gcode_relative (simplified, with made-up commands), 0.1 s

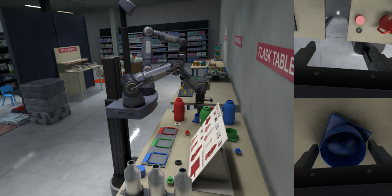R 504 143 39, 0 0 -100, 17 -99 0, 101. L 332 425 401, 0 0 -100, 0 -100 0, 110. Base. Camera 572 -1365 690, -30 90 -30, 95 30 -6

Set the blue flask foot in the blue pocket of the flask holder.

T1 G91 G1 X0.0 Y-0.2 Z-0.8
